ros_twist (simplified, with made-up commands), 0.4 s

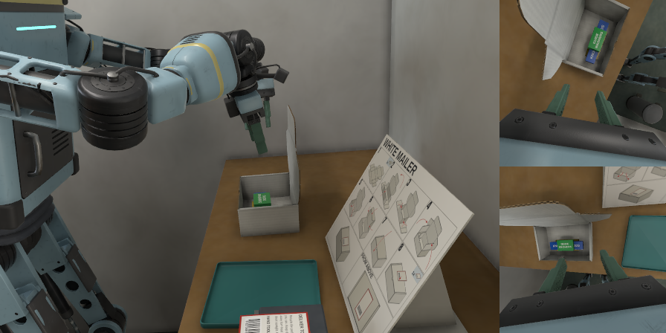R 533 -4 233, 18 16 -97, 17 -98 -13, 63. L 535 259 205, 3 -26 -97, -99 -13 0, 49. Base. Camera 533 -913 497, -3 94 -33, 100 0 -9

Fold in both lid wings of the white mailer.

right_twist: {linear: {x: -0.019, y: -0.073, z: -0.088}, angular: {x: 0.18, y: -0.30, z: 0.60}}
right_gripper: {position: 0.057}
left_twist: {linear: {x: 0.060, y: 0.041, z: -0.041}, angular: {x: -0.05, y: -0.03, z: 0.07}}
left_gripper: {position: 0.049}
cmd_vel: {linear: {x: 0.000, y: 0.000}, angular: {z: 0.000}}
